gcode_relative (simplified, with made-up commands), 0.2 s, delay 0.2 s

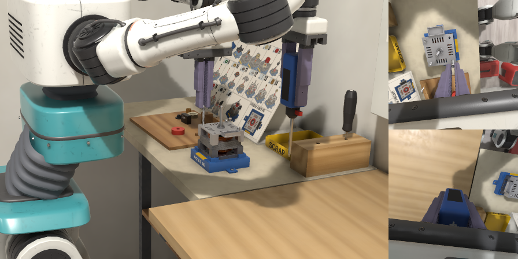R 438 -273 244, 0 0 -100, 1 100 0, 42. L 386 46 152, 0 0 -100, -100 0 0, 8. Base. Camera -267 -1302 575, 40 86 -31, 91 -42 2

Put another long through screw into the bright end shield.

T1 G91 G1 X0.0 Y0.0 Z0.0 A0.0 B0.0 C0.0 S27.8
T2 G91 G1 X0.0 Y0.0 Z-3.7 A0.0 B0.0 C0.0 S0.0
